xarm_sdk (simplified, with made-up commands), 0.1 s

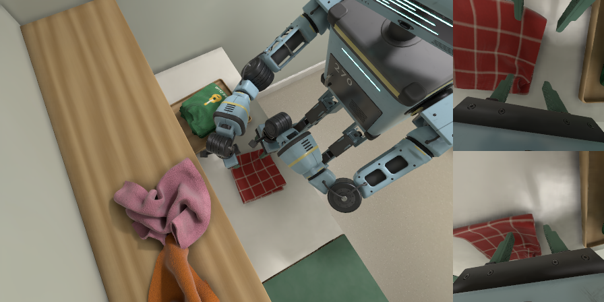R 530 -46 52, -28 6 -96, -17 -98 -1, 61. L 416 -32 52, 20 -4 -98, -17 -99 1, 60. Base. Camera 721 227 1044, -17 -30 -94, -87 49 0
right.set_servo_cartesian([530.2, -46.2, 51.7, -179.4, 16.4, -9.9])
right.set_gripper_position(469)
left.set_servo_cartesian([415.5, -31.7, 52.4, 179.4, -11.7, -9.5])
left.set_gripper_position(465)
base.move(0.0, 0.0, 0.0)

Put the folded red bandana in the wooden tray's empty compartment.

right.set_servo_cartesian([531.7, -46.3, 43.7, -179.4, 16.4, -9.9])
left.set_servo_cartesian([417.0, -31.8, 44.9, 179.4, -11.7, -9.5])
